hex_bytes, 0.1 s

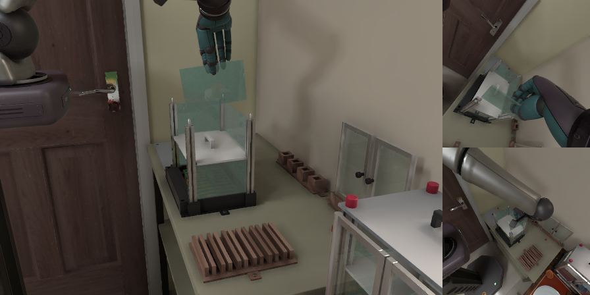R -22 131 856, 12 99 11, -17 -9 98, 2, tips 14 40 124, 22 56 126, 4 57 125, -13 56 122, -28 69 110. Base. Camera 506, 0 35 94, 100 1 0

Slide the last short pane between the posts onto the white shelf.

7EA8428417F77F57A6FFF80A8197FA8008008008037EF7FA800800800800800800800800800
